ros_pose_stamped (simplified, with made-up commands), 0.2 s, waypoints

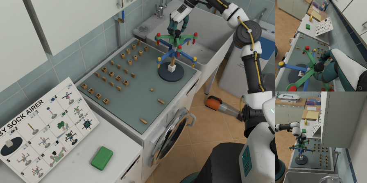R 385 -615 1167, 0 0 -100, 79 61 0, 41, tips 15 19 124, 24 75 125, 7 75 125, -10 40 66, -21 39 59. Base. Camera 463 367 1901, 8 -61 -79, -99 -13 0
pose: {position: {x: 0.3851, y: -0.6151, z: 1.1669}, orientation: {x: -0.442, y: -0.897, z: 0.002, w: 0.000}}
gripper: {position: 0.0414}
thumb: {thumb_x: 0.0150, thumb_y: 0.0187, thumb_z: 0.1245}
index: {index_x: 0.0236, index_y: 0.0751, index_z: 0.1255}
middle: {middle_x: 0.0066, middle_y: 0.0752, middle_z: 0.1253}
ring: {ring_x: -0.0096, ring_y: 0.0399, ring_z: 0.0660}
little: {little_x: -0.0214, little_y: 0.0388, little_z: 0.0591}
base: {forward: 0.0000, left: 0.0000, turn_left: 0.000}

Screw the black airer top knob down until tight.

pose: {position: {x: 0.3858, y: -0.6149, z: 1.1661}, orientation: {x: -0.442, y: -0.897, z: 0.002, w: 0.002}}
gripper: {position: 0.0387}
thumb: {thumb_x: 0.0151, thumb_y: 0.0213, thumb_z: 0.1245}
index: {index_x: 0.0236, index_y: 0.0725, index_z: 0.1255}
middle: {middle_x: 0.0067, middle_y: 0.0727, middle_z: 0.1253}
ring: {ring_x: -0.0096, ring_y: 0.0399, ring_z: 0.0661}
little: {little_x: -0.0212, little_y: 0.0389, little_z: 0.0588}
base: {forward: 0.0000, left: -0.0001, turn_left: 0.000}
